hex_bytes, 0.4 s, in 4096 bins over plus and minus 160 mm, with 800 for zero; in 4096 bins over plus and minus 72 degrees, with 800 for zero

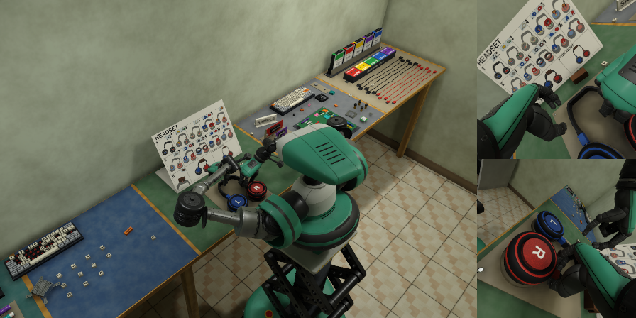R 38 1400 1274, -17 99 1, -75 -12 -65, 16, tips 15 29 124, 26 59 126, 6 61 125, -10 43 56, -22 41 51. L -81 1323 1231, 0 100 0, 56 0 -83, 37, tips 15 -21 124, 24 -73 125, 6 -73 126, -10 -40 66, -21 -39 60. Base. Camera 1426, 0 70 72, 100 0 0

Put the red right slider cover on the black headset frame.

8037FE7D1800800800B6A7FF7F37FE7D587880380183D80D8027EC8518047E78448008008008008008009CD800800800800800800800800800800800800800800800800800800
